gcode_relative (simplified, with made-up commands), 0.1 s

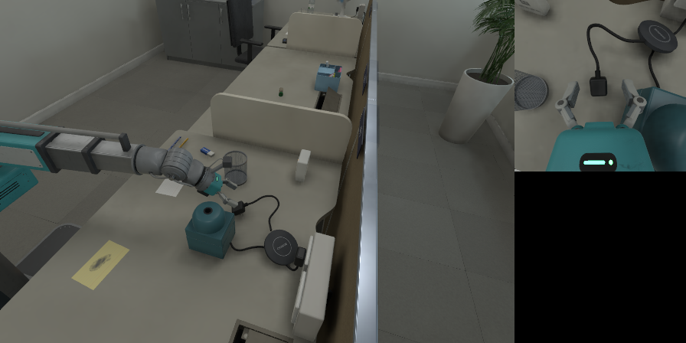R 212 -801 90, 28 -71 -65, -93 -38 2, 61. Camera -314 -1021 697, 72 21 -67, 31 -95 3

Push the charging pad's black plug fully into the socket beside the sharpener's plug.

G91 G1 X-0.2 Y0.5 Z-1.5
